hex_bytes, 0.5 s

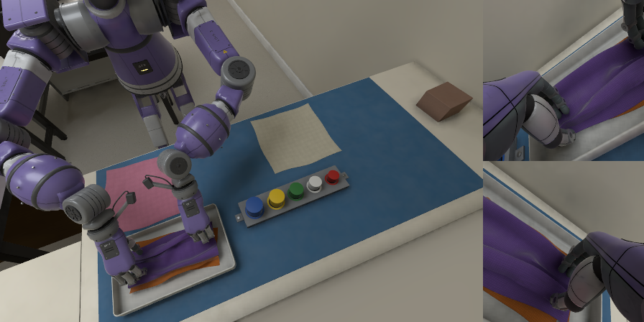R -336 646 99, 0 100 0, 35 0 -93, 36, tips 15 21 124, 21 72 125, 4 73 125, -12 73 121. L -179 646 185, 1 100 0, -36 0 93, 26, tips 15 -26 124, 21 -67 125, 4 -67 125, -12 -67 122. Base. Camera 674, -7 84 53, 100 9 0

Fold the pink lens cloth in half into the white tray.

8027FF78880080080070880177180080088E80080088C80180588A8017FE7FF7928008008008D380088C7FE7FE7737FA7FF7748097FF76E800800800800
